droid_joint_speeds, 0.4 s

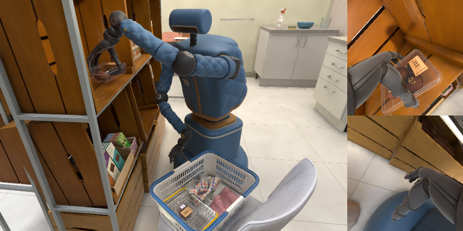R joints 55 -11 -118 63 -146 82 -22, 320 47 268, -21 19 -96, 54 -79 -28, 96, tips 17 -13 122, 29 106 123, 6 107 125, -18 107 121. L joints 124 16 -65 69 88 -85 4, 691 32 944, -2 2 -100, -63 77 3, 96, tips 17 18 119, 30 -117 116, 6 -114 121, -19 -116 116. Torso joints 81. Camera 932 992 1190, -46 -76 -46, -85 52 -1

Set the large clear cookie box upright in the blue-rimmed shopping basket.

[0.00, 0.00, 0.00, -0.01, 0.00, -0.01, -0.01, 0.00, 0.000, 0.000, 0.000, 0.000, 0.000, 0.000, 0.000, 0.000, 0.000, 0.000, 0.000, 0.000, -0.07, 0.70, 0.11, 0.87, 0.22, -0.10, 0.22, 0.00, 0.000, 0.000, 0.000, 0.002, 0.000, 0.000, 0.000, 0.000, 0.000, -0.002, 0.002, 0.002, 0.002]
